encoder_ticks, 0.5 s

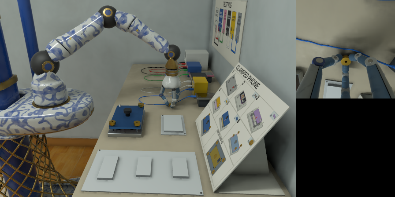R joints -35 54 -37 81 36 56 7, 597 119 17, 1 1 -100, 95 -30 1, 20, tips 0 -18 146, 16 9 146, -16 9 146. Torso joints 487. Base. Camera 532 -991 505, -4 92 -38, 100 4 -1
1651,2659,1632,2975,2453,2686,2128,20,0,-18,146,16,9,146,-16,9,146,487,0,0,2048

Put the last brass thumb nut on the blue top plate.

1670,2555,1673,2999,2356,2725,1890,5,0,-11,142,6,3,141,-6,3,141,487,0,0,2048
